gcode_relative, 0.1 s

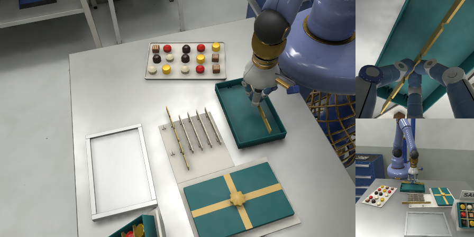R 342 214 956, -1 -2 -100, 99 13 -2, 0, tips 0 -9 146, 5 4 146, -6 4 146. Camera 581 743 1657, -2 -58 -82, -99 12 -6

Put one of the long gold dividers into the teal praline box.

G91 G1 X0.3 Y0.3 Z-1.7 A-1.1 B-0.2 C-0.1 S0.9
